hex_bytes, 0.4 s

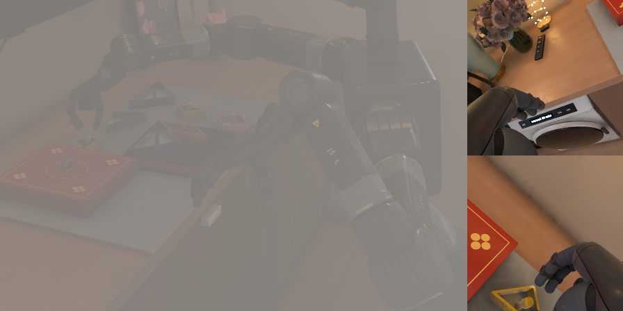R -340 752 1779, 0 100 0, -97 0 23, 27, tips 14 25 124, 24 68 125, 6 68 125, -10 40 66, -21 39 60. L 25 595 1119, 0 100 0, 100 0 -6, 96, tips 15 12 123, 21 -106 124, 4 -106 125, -13 -107 122, -28 -104 102. Base. Camera 837, 2 42 91, 100 -4 0

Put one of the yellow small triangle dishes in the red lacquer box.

8087FF8BE800800800C6980B82E7F98007DD8008007DB7F98008008007FC7FF7F2800800800800800800000800800800800800800800800800800800800800800800800800800
